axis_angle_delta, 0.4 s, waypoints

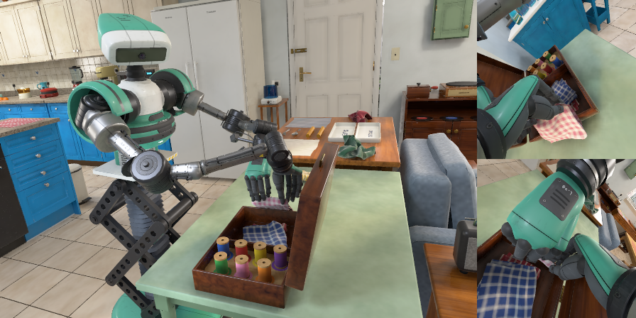R 572 -91 117, 0 -1 -100, 0 100 -1, 1, tips 15 36 125, 22 51 126, 3 52 126, -13 47 122, -27 49 109. L 483 -92 113, 1 0 -100, -1 100 0, 0, tips 15 -37 126, 21 -50 125, 3 -48 126, -13 -47 122, -28 -49 109. Base. Camera 810 -987 564, -37 87 -32, 93 36 -9

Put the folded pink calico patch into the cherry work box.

right position: 0.0 -6.7 -3.0; rotation: -0.07 1.00 -0.03 0.5; gripper: 0.0; thumb: 0.2 1.5 -0.5; index: -0.1 -0.8 -0.2; middle: 0.1 -0.5 -0.2; ring: 0.0 0.0 0.0; little: 0.0 0.0 0.0
left position: -0.1 -6.7 -3.0; rotation: -0.44 -0.89 0.08 0.1; thumb: 0.1 -1.8 -0.6; index: -0.1 0.5 -0.2; middle: 0.1 0.4 -0.3; ring: 0.0 0.0 0.0; little: 0.0 0.0 0.0
base: 0.0 0.0 0.0
